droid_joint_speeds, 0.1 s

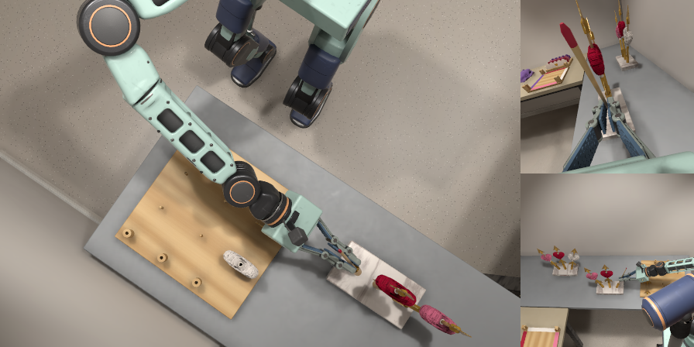R joints 26 85 61 108 11 8 70, 436 419 904, -2 89 -45, 100 2 0, 4. Torso joints 410. Base. Camera 516 261 2158, -10 -6 -99, -57 82 0

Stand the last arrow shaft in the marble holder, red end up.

[-0.09, 0.20, -0.05, -0.14, -0.05, -0.04, -0.10, 1.00, 0.000, 0.000, 0.000, 0.00]
